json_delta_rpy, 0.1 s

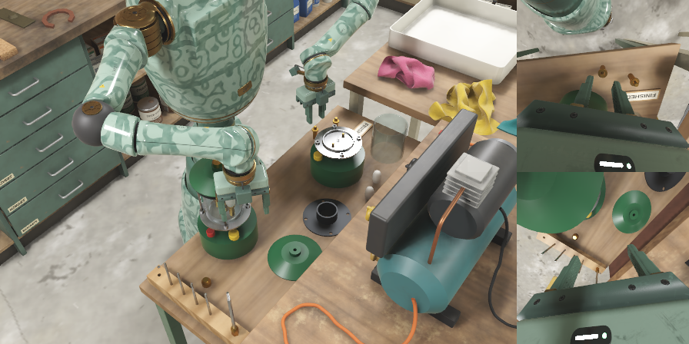R 461 -359 248, 0 1 -100, 65 76 0, 85. L 291 151 90, 1 0 -100, 33 94 1, 34. Base. Camera 1049 -919 1209, -48 50 -72, 77 64 -6

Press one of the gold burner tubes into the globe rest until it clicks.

{"left": {"position": {"x": 0.2, "y": -0.6, "z": -3.5}}}
